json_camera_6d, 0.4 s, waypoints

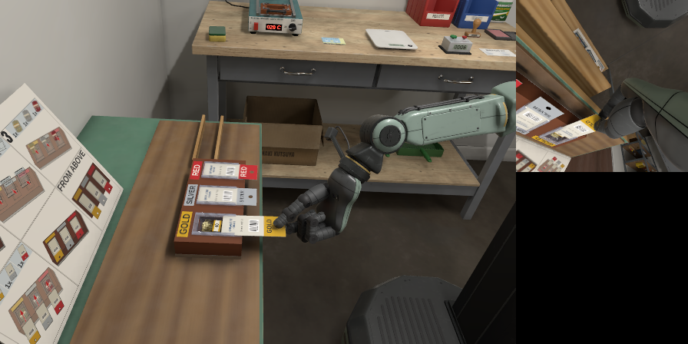R 50 105 777, -91 35 -23, 21 85 48, 0, tips 20 49 149, 22 64 150, 8 53 82, -13 50 73. Base. Camera 613, 5 -79 -61
{"arm": {"position": [0.050, 0.105, 0.777], "rotation": [-0.365, -0.385, 0.848, 0.212, 0.852, 0.478], "gripper": 0.000, "thumb": [0.020, 0.049, 0.149], "index": [0.022, 0.064, 0.150], "middle": [0.008, 0.053, 0.082], "ring": [-0.013, 0.050, 0.073]}, "base": [0.000, 0.000, 0.000]}

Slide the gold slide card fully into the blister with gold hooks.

{"arm": {"position": [0.009, 0.104, 0.777], "rotation": [-0.355, -0.374, 0.857, 0.257, 0.842, 0.474], "gripper": 0.000, "thumb": [0.021, 0.052, 0.148], "index": [0.022, 0.061, 0.149], "middle": [0.008, 0.053, 0.081], "ring": [-0.013, 0.050, 0.073]}, "base": [0.000, 0.000, 0.000]}
